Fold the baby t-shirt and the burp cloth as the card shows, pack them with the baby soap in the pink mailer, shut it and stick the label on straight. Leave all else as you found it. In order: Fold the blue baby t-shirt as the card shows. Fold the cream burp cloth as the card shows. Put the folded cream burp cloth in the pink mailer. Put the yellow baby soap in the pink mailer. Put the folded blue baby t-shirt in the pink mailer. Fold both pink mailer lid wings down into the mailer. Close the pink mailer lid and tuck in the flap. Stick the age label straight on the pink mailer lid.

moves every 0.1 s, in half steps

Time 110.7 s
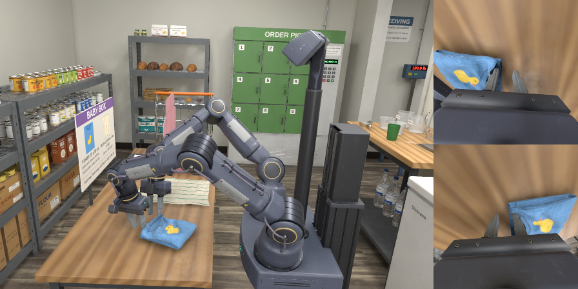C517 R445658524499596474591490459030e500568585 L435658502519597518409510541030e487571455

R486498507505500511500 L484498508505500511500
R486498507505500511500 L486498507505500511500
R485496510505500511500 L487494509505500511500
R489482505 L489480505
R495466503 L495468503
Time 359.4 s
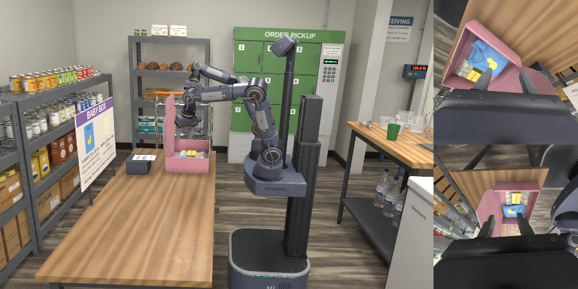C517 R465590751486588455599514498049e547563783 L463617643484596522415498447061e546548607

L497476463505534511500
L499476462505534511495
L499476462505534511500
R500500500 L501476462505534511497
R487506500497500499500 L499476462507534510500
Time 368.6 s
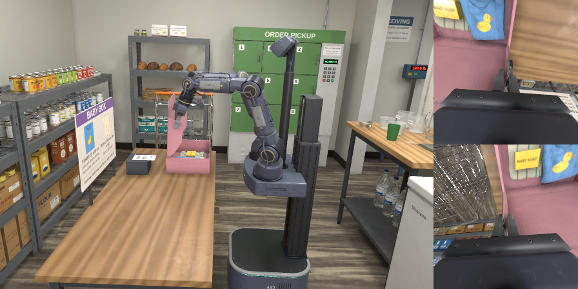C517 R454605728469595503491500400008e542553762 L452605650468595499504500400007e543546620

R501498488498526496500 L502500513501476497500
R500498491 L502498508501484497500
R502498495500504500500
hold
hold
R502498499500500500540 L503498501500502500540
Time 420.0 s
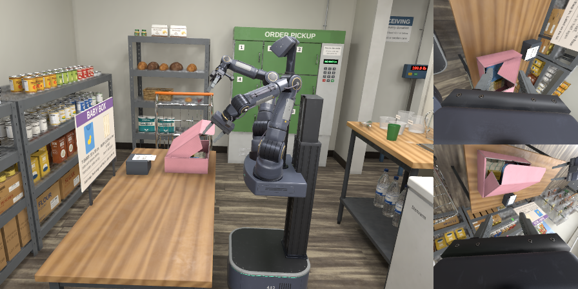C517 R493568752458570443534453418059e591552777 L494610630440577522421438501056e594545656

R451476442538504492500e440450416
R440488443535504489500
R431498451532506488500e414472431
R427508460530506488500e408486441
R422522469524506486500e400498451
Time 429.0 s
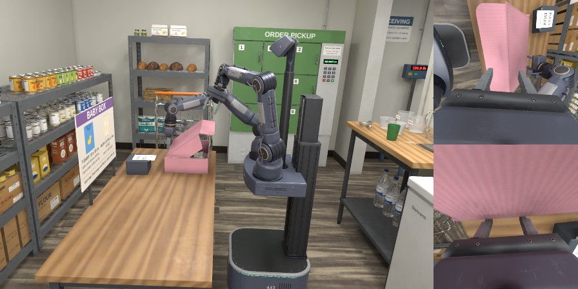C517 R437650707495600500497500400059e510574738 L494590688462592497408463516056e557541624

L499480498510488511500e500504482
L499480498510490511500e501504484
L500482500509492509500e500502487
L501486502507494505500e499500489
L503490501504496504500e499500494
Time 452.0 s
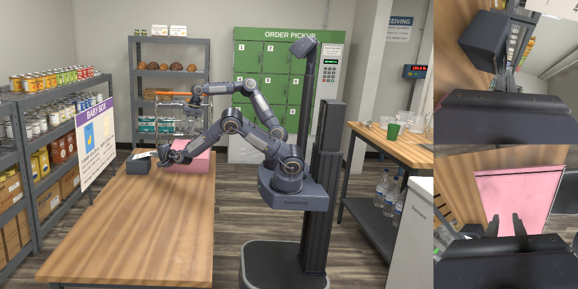C517 R466623711483598486598517497029e553561736 L420640650424516563479402500000e519579588

L499490498
L499488498
L501484497
L502482499
L502482499
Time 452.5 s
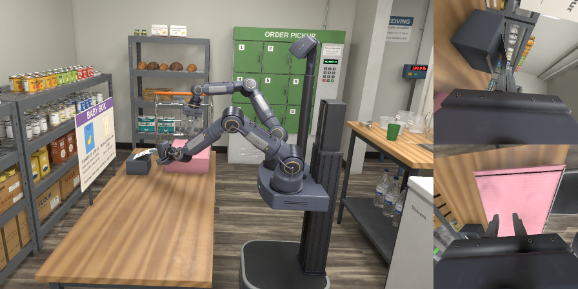C517 R466623711483598486598517497029e553561736 L420637649424516563479402500000e520577588

L504476500
L506468499
L509464500
L509466500
L506480499
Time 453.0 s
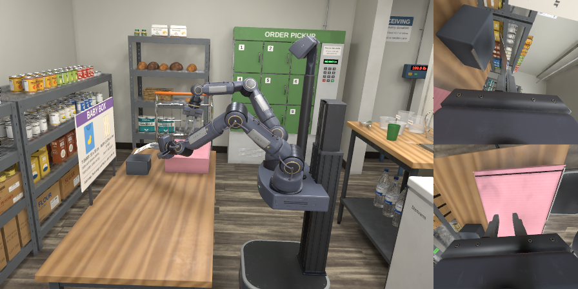C517 R466623711483598486598517497029e553561736 L421629649424516563479402499000e524573587

hold
L502498499
hold
L505496502
L514488506
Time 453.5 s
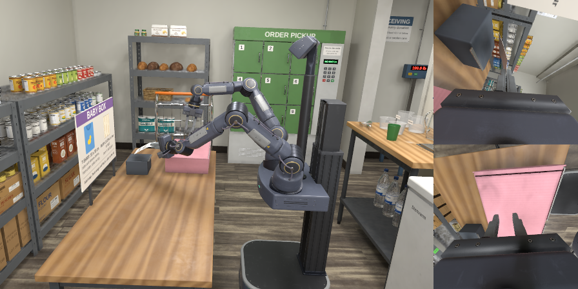C517 R466623711483598486599517497029e553561736 L422628650424516563479402500000e524572587

L524480513501502497500
L529476517500502496500
L531476518499500494500
L539482525499500494500
L545490533500502496500
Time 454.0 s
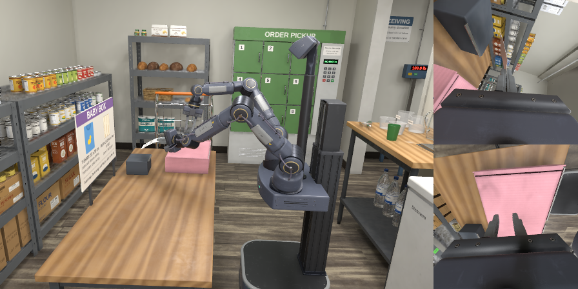C517 R466623711483598486599517497029e553561736 L431623656425520564474403500000e530565588

L549494536500502496500
L549494536500502496500
L549494536499502494500
L551494535499502494500
L552494537501502493500
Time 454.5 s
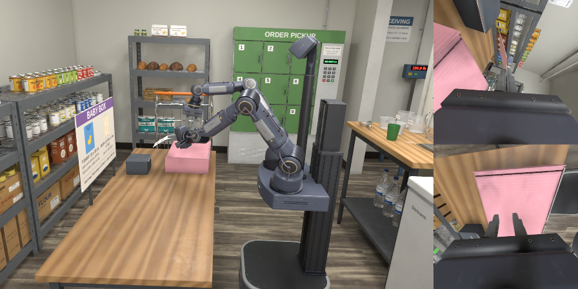C517 R466623711483598486599517497029e553561736 L442622665427523565470405501000e536559593

L552494537502502495500
L557498539499502494500
L567504541498504492500
L571506539500504491500
L571506541500502491500
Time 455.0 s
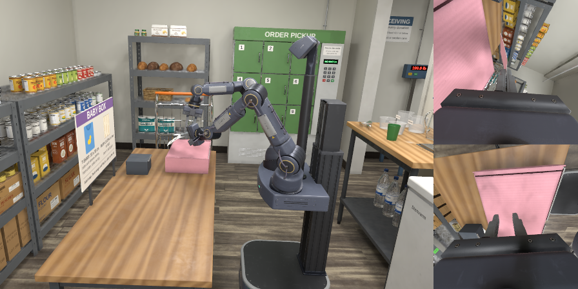C517 R466623711483598486599517497029e553561736 L460623677431529567462407501000e544553599

L570506541500502491500
L566506539500502491500
L547508528499502494500
L525508519
L513510513501500497500
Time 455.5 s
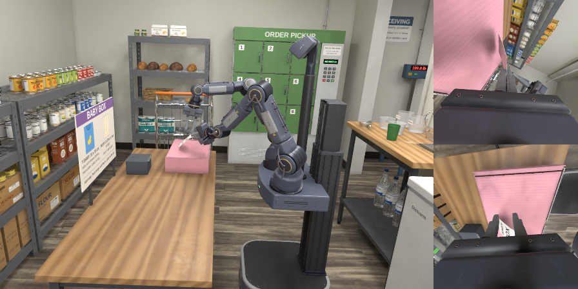C517 R466623711483598486599517497029e553561736 L472625685434533567457410502000e550550605

L512508512501500497500
L509504505
L504500500
hold
hold
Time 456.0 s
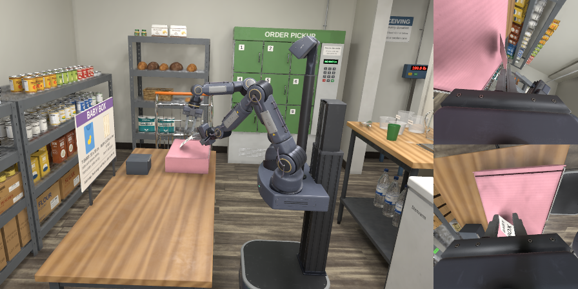C517 R466623711483597486598517497029e553561736 L474626686434533567456410502000e550550607

L502504499
L500508500
L500512500500498500500
L502512499499498498500
L508512498499500494500
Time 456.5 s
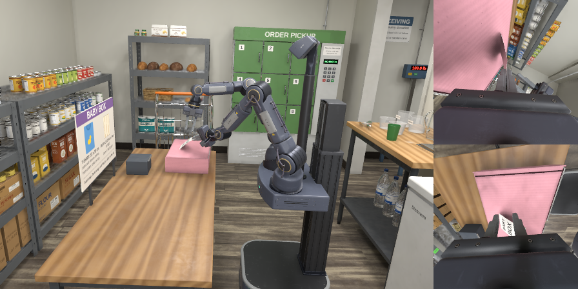C517 R466623711483597486598517497029e553561736 L474629687434535567455411502000e549551609

L512512496499500489500
L513514498500500487500
L513514498500500487500
L510514497499500485500
L508514498499500485500
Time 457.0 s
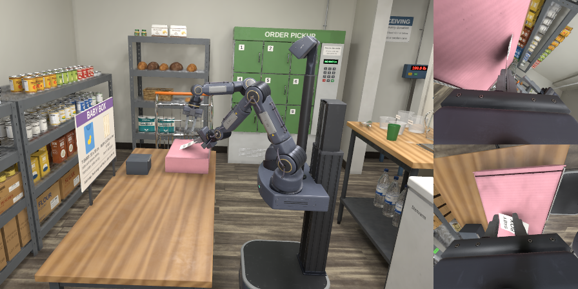C517 R466623711483597486598517497029e553561736 L476633686439543567444417502000e548551607

L506516499499500485500
L506518499499500485500
L505516497501500484500
L503514496500500487500
hold
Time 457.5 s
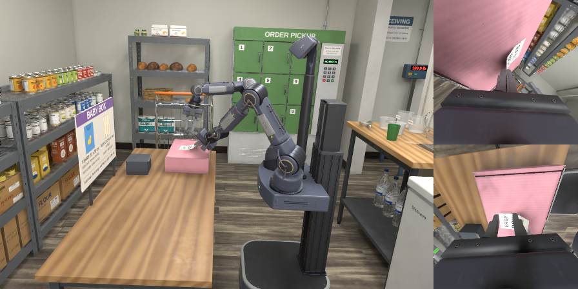C517 R466623711483597486598517497029e553561736 L477638686445551566433425503000e544553603

L502500499501500497500
hold
hold
R493512481504500496491
R485528465508502489481
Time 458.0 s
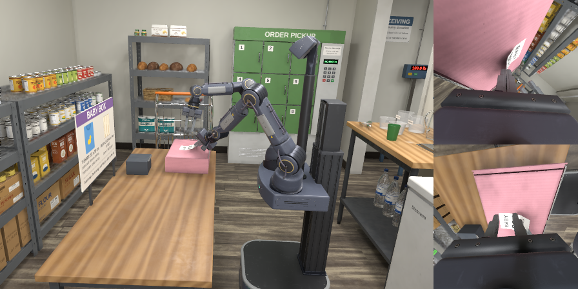C517 R465624710484598487599516498029e551562735 L477638686446551566433426502000e544553603

R480534456509502487500
R484532459510502488476
R484532459510502488500
R484532459510504488500
R488532461507502492500
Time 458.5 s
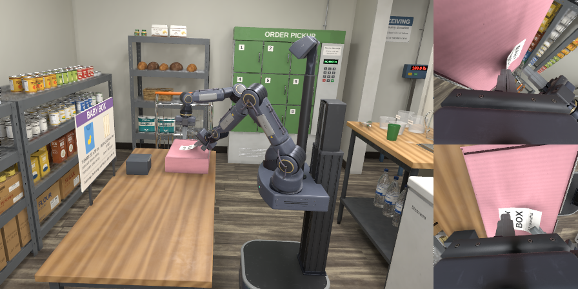C517 R460634697497600497600503496000e537569725 L477638686446551567433426502000e544553603

R493532468504500496500
R497532470504500496500
R497530470504500496500
R499520480
R501514493
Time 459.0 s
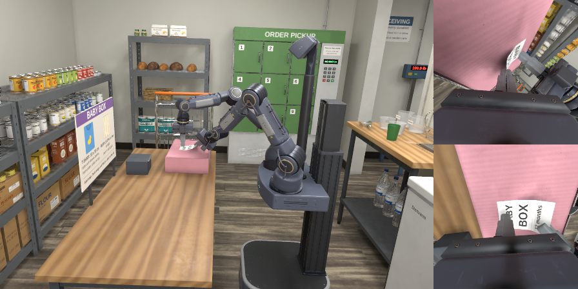C517 R458642691500600500600500496000e531573720 L477638686446551567433426502000e544553603

R501508497
R501508497
R502506499
R502504499
R502504499
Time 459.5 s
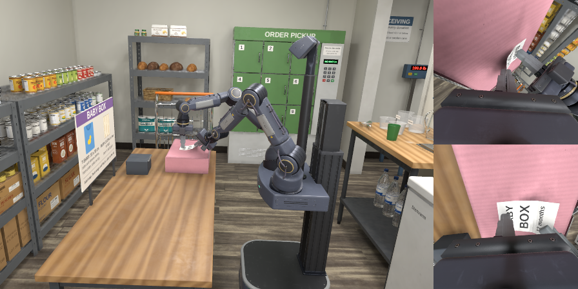C517 R458644691500600500600500496000e530574720 L477638686446551567433426502000e544553603

R502504499
hold
hold
R502504499 L502500499500500500513
hold
L502498499
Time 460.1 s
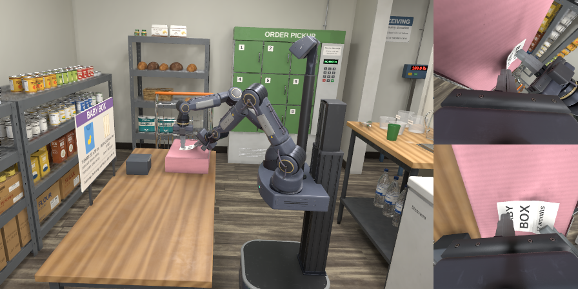C517 R458644691500600500600500496000e530574720 L477638686446551566433426502000e544553603

hold
hold
hold
L504496498
L507494492
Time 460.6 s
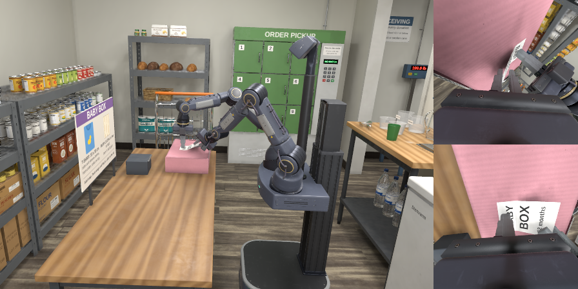C517 R458644691500600500600500496000e530574720 L477638686446551566433426502013e544553603

L510490488
L512490488
L513490487
L513488485
L513486485
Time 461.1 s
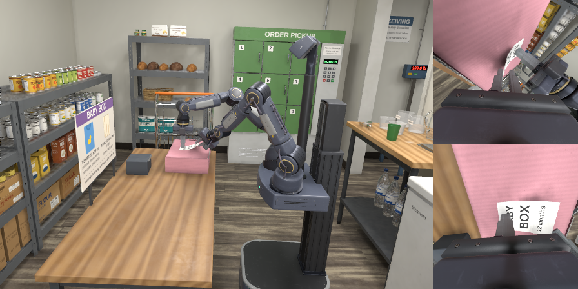C517 R458644691500600500600500496000e530574720 L480635683445551566433426502013e547551599

L514486484
L514482478500500500508
L512476465
L509468455500500500517
L508468454
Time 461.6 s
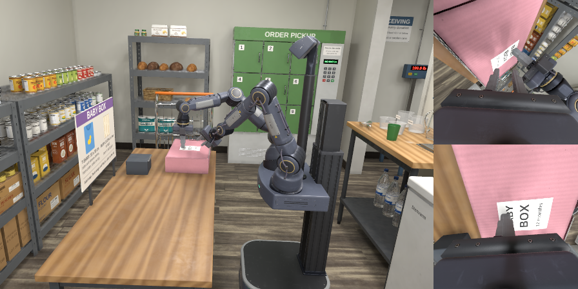C517 R458644691500600500600500496000e530574720 L483630675446551566433426502030e552548590

L507474465
L504488485
hold
hold
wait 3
L503500501
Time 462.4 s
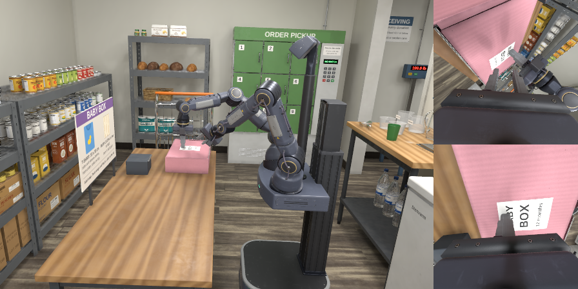C517 R458644691500600500600500496000e530574720 L483627670446551566433426502030e555548584

hold
L503500501
hold
hold
R502492499 L489490478502494504511
R504484498 L477480458504490504523
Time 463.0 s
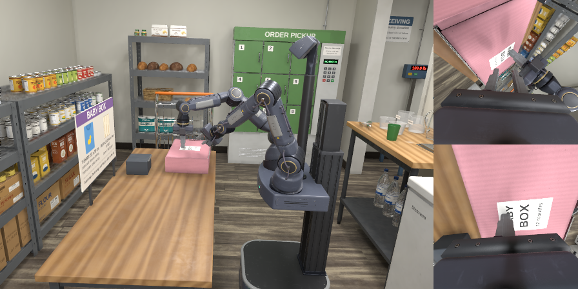C517 R458644691500600500600500496000e530574720 L483626669444551566433425501030e555548584

R521484497 L472476449504488504500
R538492497 L474478448504486504534
R547498497 L476478447505486506500
R545502496 L478480446505486506540
R527506496 L480480445504486504536
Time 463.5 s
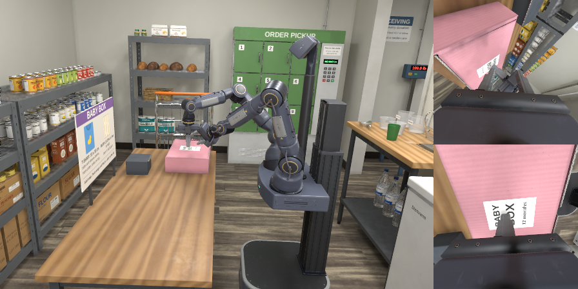C517 R467642690500600500600500496000e537568723 L475620655434545560438423489055e560547577

R511510499 L480480445504486504533
R502512499 L482480446503486505500
R500510500 L483480444503486505515
R503504501 L486478444504488507500
L485480443504486507512
